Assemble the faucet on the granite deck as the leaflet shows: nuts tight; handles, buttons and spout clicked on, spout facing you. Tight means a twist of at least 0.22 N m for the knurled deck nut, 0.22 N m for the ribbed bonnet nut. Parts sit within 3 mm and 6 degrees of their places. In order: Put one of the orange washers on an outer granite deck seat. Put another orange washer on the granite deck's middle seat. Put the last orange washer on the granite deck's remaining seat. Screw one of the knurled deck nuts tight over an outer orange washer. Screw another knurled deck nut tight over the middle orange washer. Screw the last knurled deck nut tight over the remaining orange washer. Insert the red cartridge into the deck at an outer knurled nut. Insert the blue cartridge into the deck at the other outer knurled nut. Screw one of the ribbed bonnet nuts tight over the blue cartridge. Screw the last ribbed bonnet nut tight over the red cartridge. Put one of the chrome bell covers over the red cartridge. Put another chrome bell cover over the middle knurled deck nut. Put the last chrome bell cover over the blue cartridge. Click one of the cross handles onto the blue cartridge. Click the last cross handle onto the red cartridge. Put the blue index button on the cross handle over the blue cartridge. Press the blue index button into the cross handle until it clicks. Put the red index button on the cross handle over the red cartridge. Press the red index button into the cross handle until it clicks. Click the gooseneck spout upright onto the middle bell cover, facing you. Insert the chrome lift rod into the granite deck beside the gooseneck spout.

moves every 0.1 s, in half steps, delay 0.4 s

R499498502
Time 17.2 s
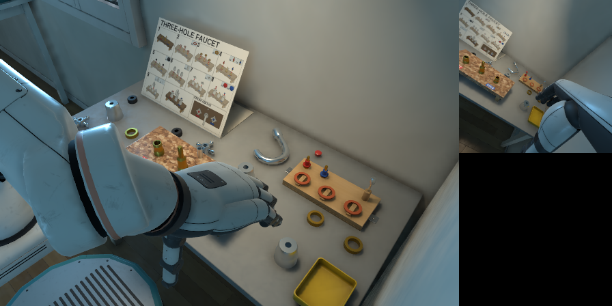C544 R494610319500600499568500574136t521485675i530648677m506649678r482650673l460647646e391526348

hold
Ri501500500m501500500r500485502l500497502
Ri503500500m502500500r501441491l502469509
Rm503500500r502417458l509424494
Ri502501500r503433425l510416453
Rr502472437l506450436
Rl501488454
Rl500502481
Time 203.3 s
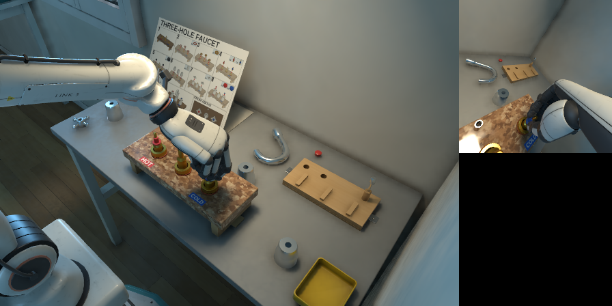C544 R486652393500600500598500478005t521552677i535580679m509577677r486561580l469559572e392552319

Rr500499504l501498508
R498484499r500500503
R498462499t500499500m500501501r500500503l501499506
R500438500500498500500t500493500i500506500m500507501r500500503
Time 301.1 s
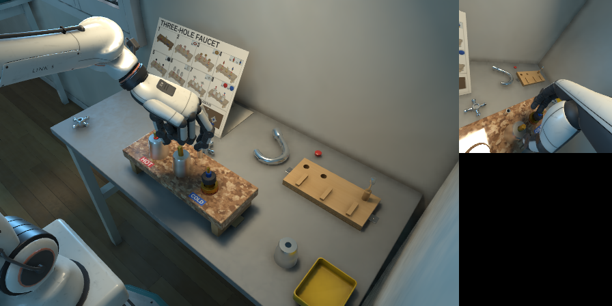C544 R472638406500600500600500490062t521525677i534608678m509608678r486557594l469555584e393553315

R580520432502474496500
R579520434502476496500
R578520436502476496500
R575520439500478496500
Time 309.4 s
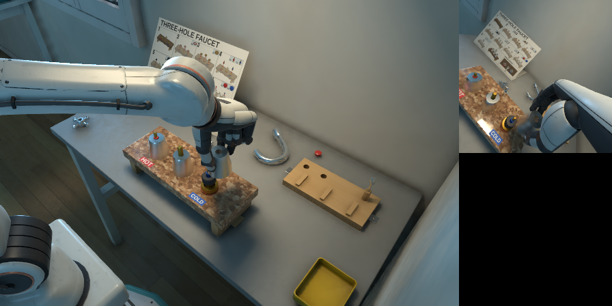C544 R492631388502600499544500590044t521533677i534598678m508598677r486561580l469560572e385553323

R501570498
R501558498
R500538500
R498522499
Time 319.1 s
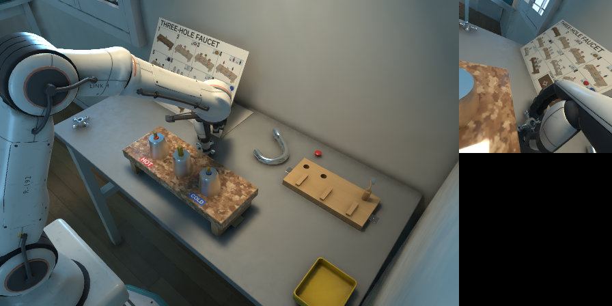C544 R479682451500600500485500599052t521529677i534603678m508603678r486557594l470556585e429561357

hold
hold
R499498497t500505500i500494500m500496501
hold
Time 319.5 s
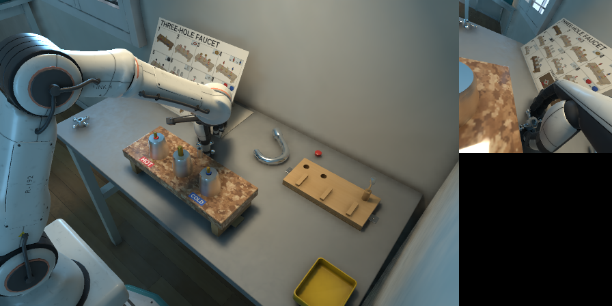C544 R480684451500600500485500599052t521529677i534603678m508603678r486557594l470556585e430562358

Rt500505500i500493500m500495500
Rt500504500i500493500m500494500
Rt500504500i500493500m500494500
Rt500504500i500493500m500494500
Rt500504499i499497499m500499499r500500499
Rt501510498i499496498m500497498r500501496l501500497
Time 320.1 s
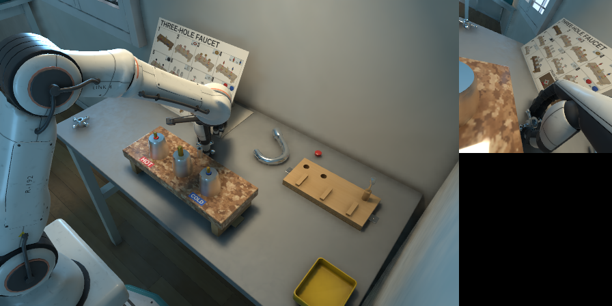C544 R480684451500600500485500599042t521534677i534597678m508599678r486557594l470556585e430562358

Rt501516496i499494497m500494497r500500496l501501496
Rr500500496
Rt501515496i499492498m500492497r500500496l501501496
Rr500500496
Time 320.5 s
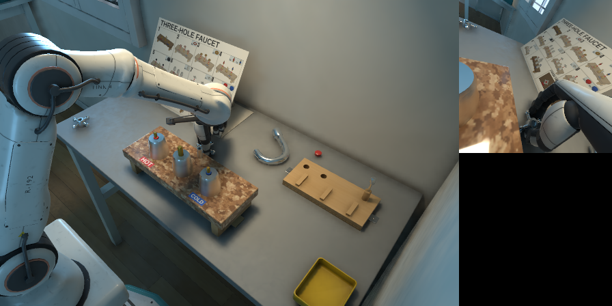C544 R480684451500600500485500599036t521535677i534591679m509595679r486557594l470556585e429562358

Rr500501496l500501497
Rr500501496l500501497
hold
R498486499r499501496l500501497
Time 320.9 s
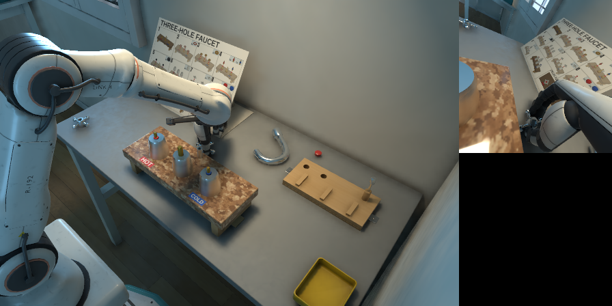C544 R480684451500600500485500599034t522538676i533591678m509595678r486557588l470557580e430562358

R498466499
R501438498500502500500r499501497l500501497
R499414497r500502498
R501404489500502500500
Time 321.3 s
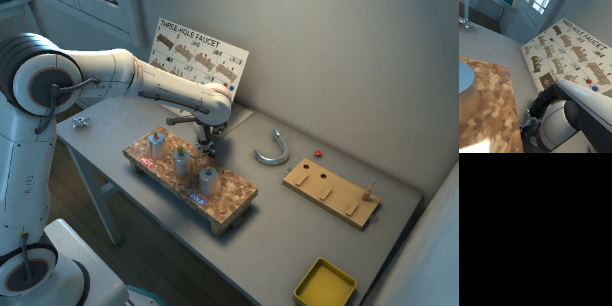C544 R480684451500600500485500599034t522538676i533591678m509595678r486558584l470558576e429562358

R502404472
R507410450500502500500
R507424430
R509436413497502501500
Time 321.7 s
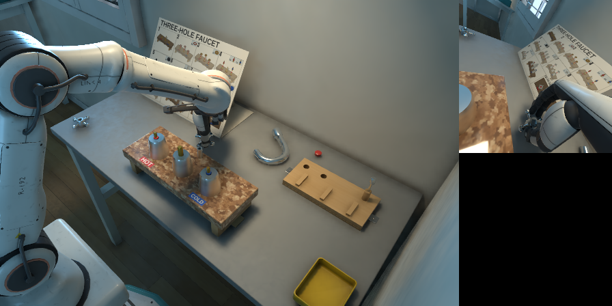C544 R479672451500600500486500599033t522538676i533591678m509594678r486559580l469559573e425559354

R511446405497504501500
R511454401
R511462401496502503500
R513464397
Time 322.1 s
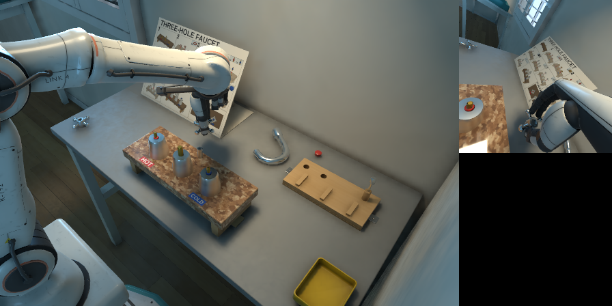C544 R481653441501600501488499599033t522538676i533591678m509594677r486560579l469559572e417554344

R513464395496502503500
R512470403
R508476415495502502500
R507488435
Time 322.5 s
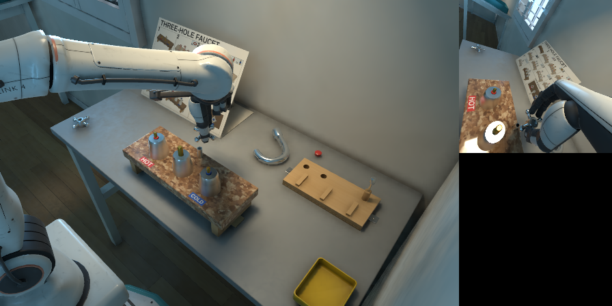C544 R483643421501600502490498599033t522538676i533591678m509594677r486560579l469559572e408552333

R506500456
R503514475
R501524489497500501500
R499524497
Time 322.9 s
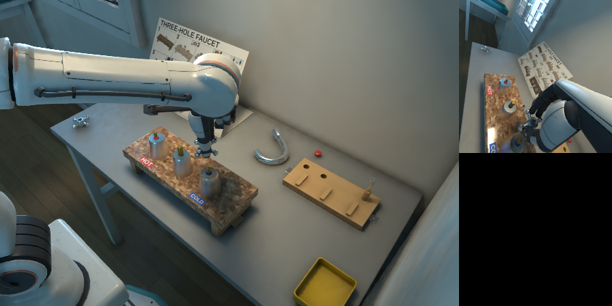C544 R486636400500600502492498600033t522538676i533591678m509594677r486560579l469559572e400551329

R500512500
hold
hold
hold
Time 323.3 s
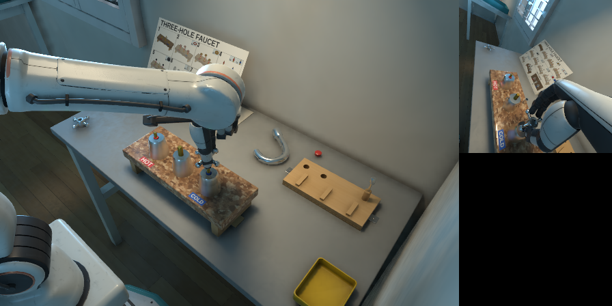C544 R487639394500600501492499600033t522538676i533591678m509594677r486560579l469559572e400551328

hold
R498502499
R500506500t501515497i500493499m499493498r499501500
R501510498
R501510498
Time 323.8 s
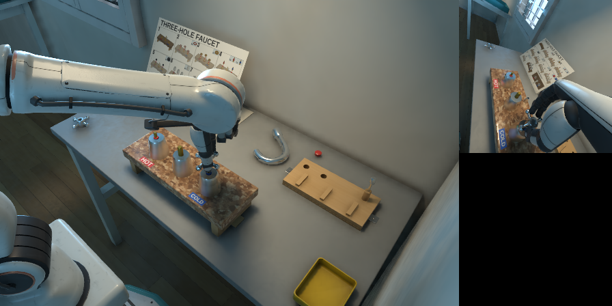C544 R487640394500600500492500600033t522538676i533591678m509594677r486560579l469559572e400551329

R500510500
R500510500
R498510499
R499510497
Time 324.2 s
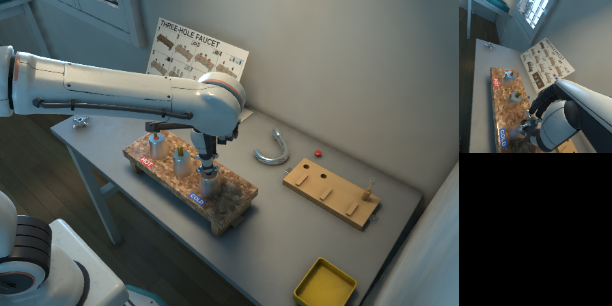C544 R487642394500600500492500600034t522538676i534591679m509595678r485561579l469559572e401551329

R499508497
R499506497
R499506497
hold
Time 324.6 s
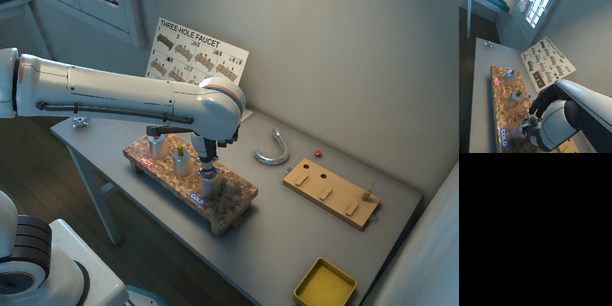C544 R487645394500600500492500600034t521538676i534591679m509595678r485561580l469559572e401551329

R499502497
hold
hold
Rt502517496i499491497m499490497
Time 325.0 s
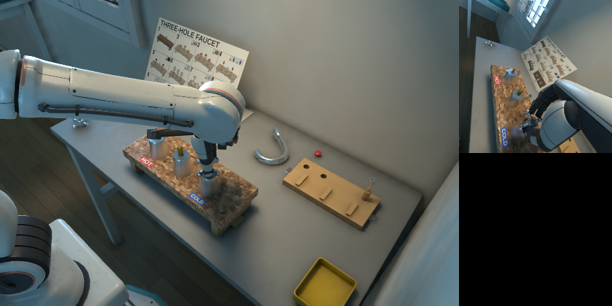C544 R487646394500600500492500600033t522538676i534592679m509595678r485561580l469559572e402551329

R499502497t503528492i498485495m499485495r500500501l500500501
R499506497t504535488i498482494m499482493
R498508499t504535488i498482494r500501500
R498508499r500501499l501500499
R498510499t504535488m498482493
R498514499
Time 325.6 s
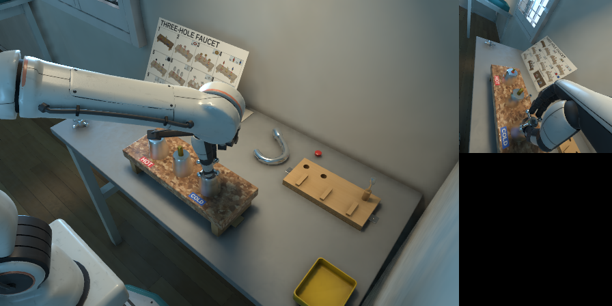C544 R487646394500600500492500600033t522539676i534591678m509595678r485561580l469559572e402551329

R499516497
R499518497
R499520497
R498524499
R498526499
R500500500500500500500
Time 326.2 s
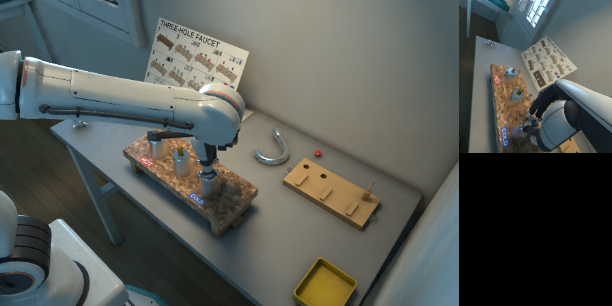C544 R487647394500600500492500600032t522539676i534590678m509594678r486561580l469559572e402551329

hold
hold
hold
hold
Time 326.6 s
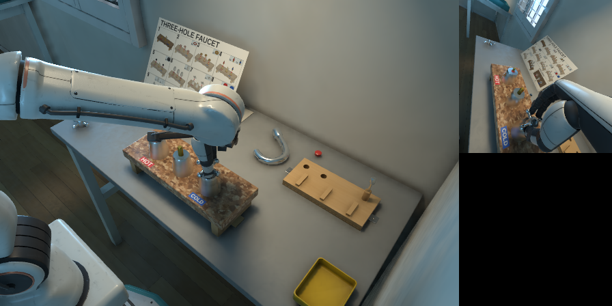C544 R487647394500600500492500600032t522539676i534590678m509594677r486561580l469559572e402551329

hold
R499496497
R499492497
Rt503535488i497482494m499483493
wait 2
Rt502518495i500491497m499491497
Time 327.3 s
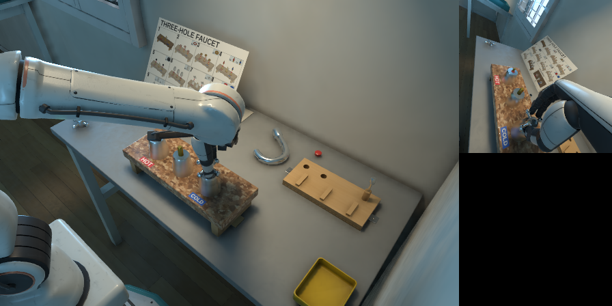C544 R487647394500600500492500600032t522539676i534590678m509594678r486561580l469559572e402551329

R498496499t500499500i501501500m499500500
Rt500499500i501502500m500501500
Rt500499500i500502500m500501500
Rt500499500i500502500m500501500
Rt500498500i500502500m500502500
Rt500494500i500509500m500506499r500497504l501498504
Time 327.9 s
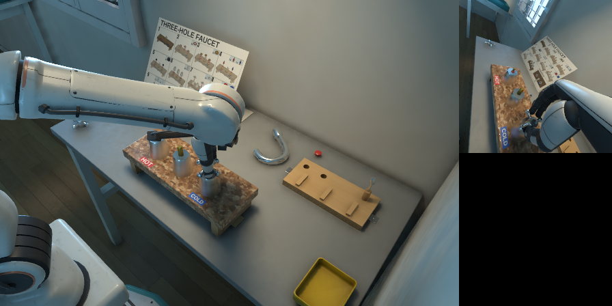C544 R487647394500600501492499600035t522537676i533591678m509595678r486561580l469559572e402551329

Rt500495500i501510500r500496505l500498504
Rt500497500i501506500m499503500r500498508l501497508
R500502500i500501500r500499505l500499505
Ri500499500m500499500r500500503l501500504
Ri500499500r500500503l501500502
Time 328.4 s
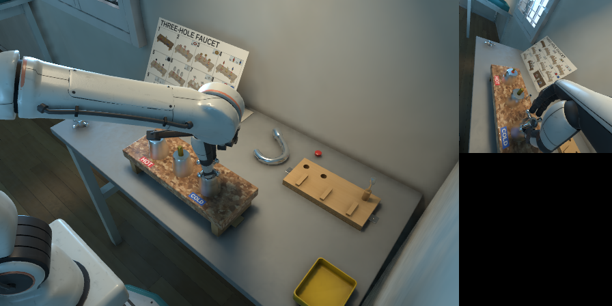C544 R487646394500600500492500600042t521534676i533596678m510599678r486560581l469559573e401551329

Rr500500503l501500502
Rr500500503l500500502
R498488499r500500503l500500502
R498468499
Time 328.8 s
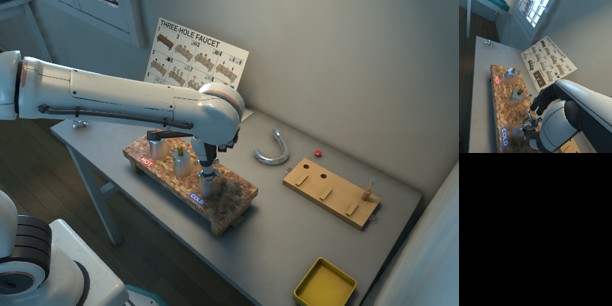C544 R487647394500600500492500600050t521531676i534602678m509602678r486557588l469556581e402551329

R498450499500502500500t500499500i500502500m500502500l501499501
R501440498499508502500r500500501
R493448505499510502500
R480468514500510500500
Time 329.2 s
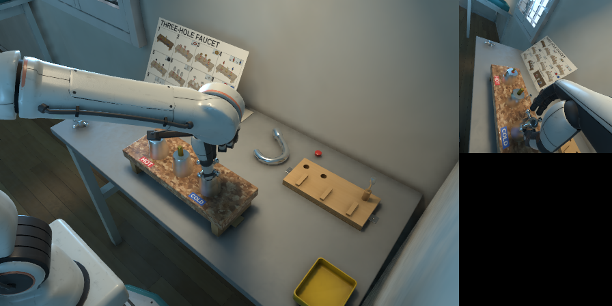C544 R487646394500600500492500600049t521531676i534602678m509601678r486557592l469556583e401551329

R458486531498514499500
R438500545500520500500
R424510556500522500500
R419516561500524500500
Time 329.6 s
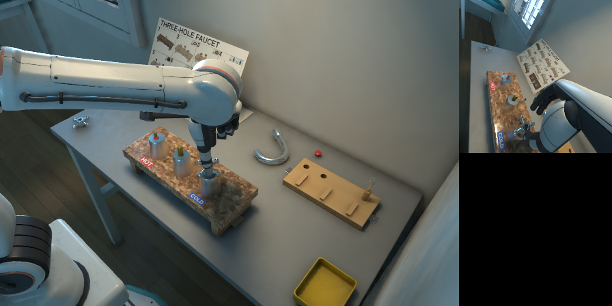C544 R487636394500600500496500600052t521530676i534603678m509603678r486557594l470555584e397551328

R416520563501526498500
R416522562503526499500
R420522559503524499500
R428520552503522499500
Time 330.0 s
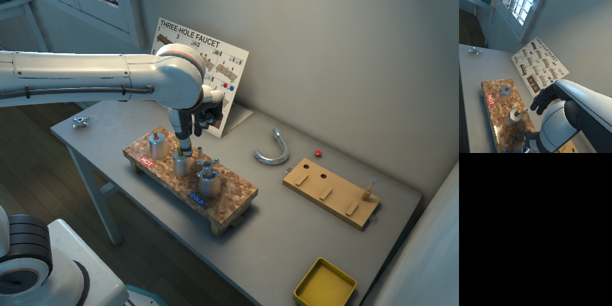C544 R474634403500600499511501599052t521530676i534604678m509603678r486557594l470555584e387552322

R432520549503520499500
R436520549503520499500
R436518549503520499500
R436516549504518500500
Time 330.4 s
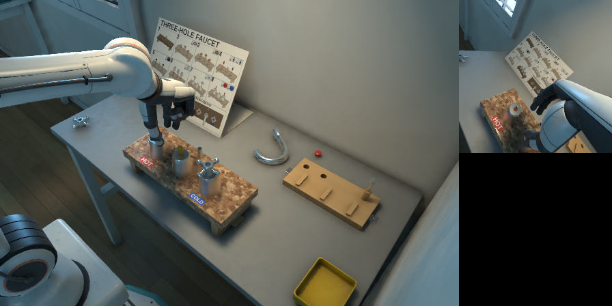C544 R457639417500600498530502595052t521530676i534604678m509603678r486557594l470555584e383555311

R437518547504518502500
R437520547502520501500
R432520552502522501500
R427520558502524501500
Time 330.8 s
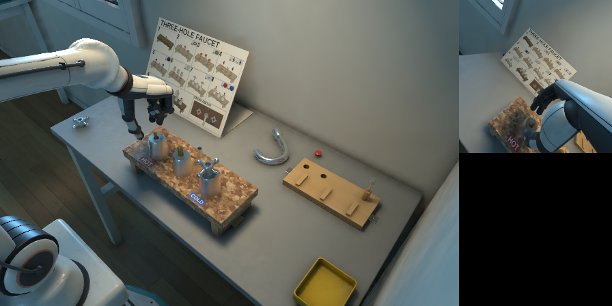C544 R442643428501600499544501590052t521530676i534604678m509603678r486557594l470555584e388555306

R421524561502524501500
R421524561502524501500
R419524561501526503500
R419524561501526503500
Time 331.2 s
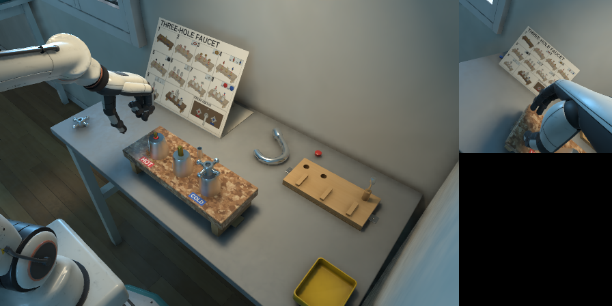C544 R428647438501600500557500582052t521530676i534604678m509603678r486557594l470555584e396553311

R419524561500524500500
R419524561500524500500
R422524560501524503500
R421526562501524503500
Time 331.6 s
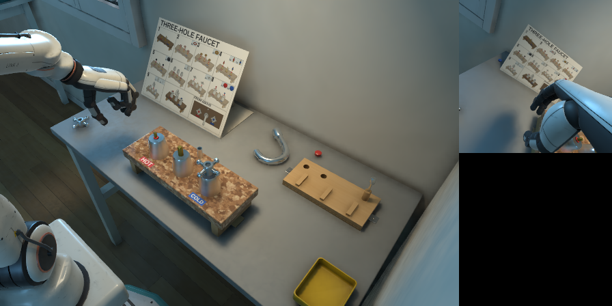C544 R410653452500600500572500569052t521530676i534604678m509603678r486557594l470555584e399551329

R419528561501524503500
R420530559501524503500
R430532552502522501500
R440534546502518501500
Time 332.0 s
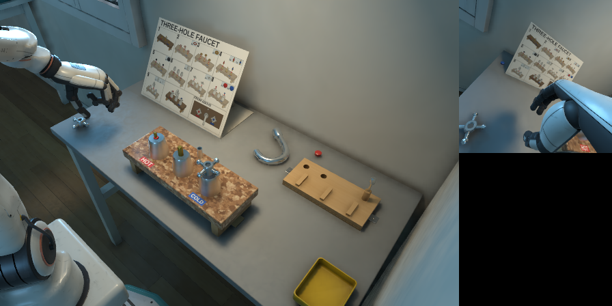C544 R392658466501600500584499554052t521530676i534604678m509603678r486557594l470555584e393555351

R458536531501514503500
R480538514501512503500
R494536504502510501500
R500530500502506501500
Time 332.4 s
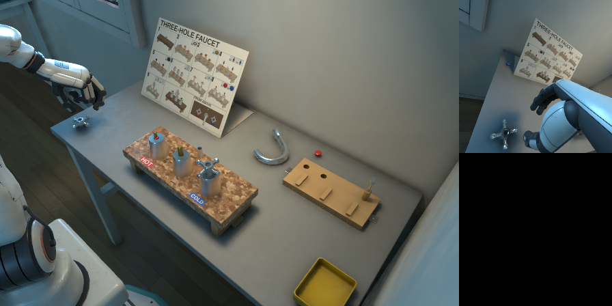C544 R375665479501600500593499537052t521530676i534604678m509603678r486557594l470555584e382564372

R501518498
R501510498
hold
R501498498500500500500
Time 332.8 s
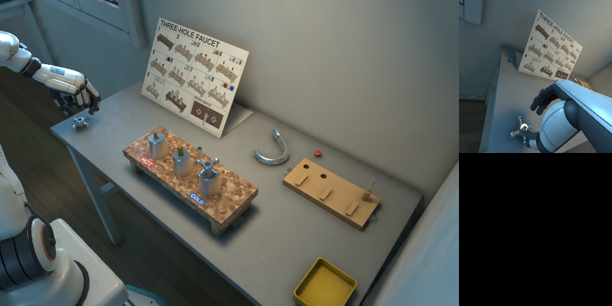C544 R369673483501600500596499527052t521530676i534604678m509603678r486557594l470555584e377572381

hold
hold
hold
hold
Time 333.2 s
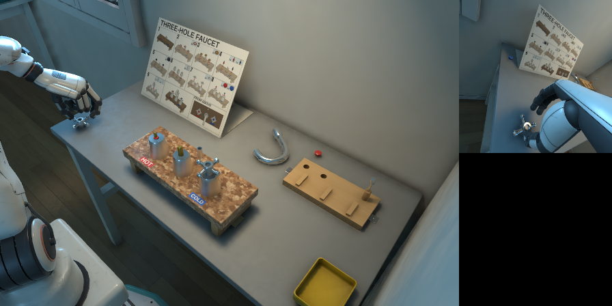C544 R369676483500600500597500526052t521530676i534604678m509603678r486557594l470555584e376573382

hold
R504498497
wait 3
R499498497
R497500496
R493504496
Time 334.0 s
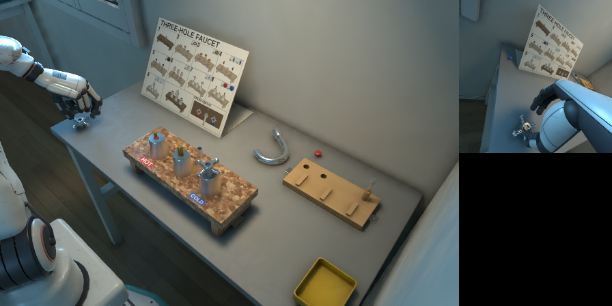C544 R369676483500600500597500526052t521530676i534604678m509603678r486557594l470555584e377573381

R493506496
R495508497
R499510497
R501510498
R501510498
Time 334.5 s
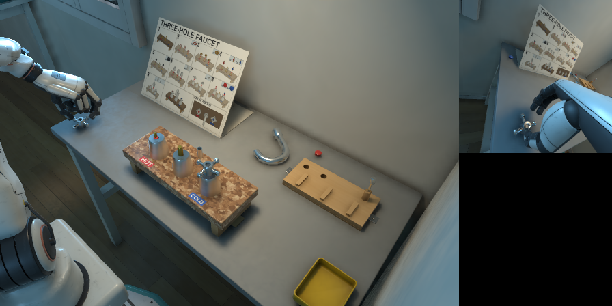C544 R368677483500600500597500526052t521530676i534604678m509603678r486557594l470555584e376573382

R501510498
R502510496
R501508498
R501508498
